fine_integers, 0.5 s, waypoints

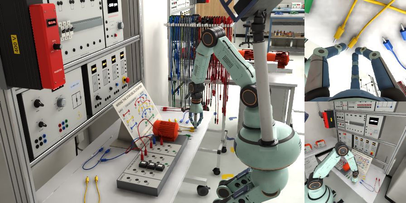R 313 -190 27, 0 0 -100, 19 -98 0, 19, tips 0 -34 147, 7 4 147, -8 5 147. Base. Camera -65 1580 881, 33 -87 -36, -94 -34 -3
31259,-19019,2682,-31255,-3036,-5,1856,0,-3405,14659,705,387,14679,-845,486,14654,0,0,0

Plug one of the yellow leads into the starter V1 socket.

31515,-18942,1564,-31280,-3044,-27,1879,0,-3406,14608,677,446,14670,-867,445,14644,-1,5,0
